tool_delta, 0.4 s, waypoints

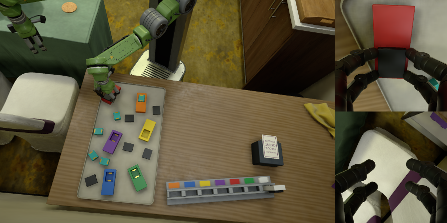R -527 786 628, 0 100 0, 48 0 -88, 42, tips 18 -29 147, 18 29 147, -18 29 147, -18 -29 147. L -216 937 459, -1 100 -1, 91 0 -41, 35, tips 19 26 146, 18 -25 146, -18 -25 146, -18 26 146. Base. Camera 981, 9 92 37, 100 -10 0

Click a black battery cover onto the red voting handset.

R501500500500500500501t500500500i500501500m500501500r500499500 L500500504500500500498i500500500m500500500r500500500
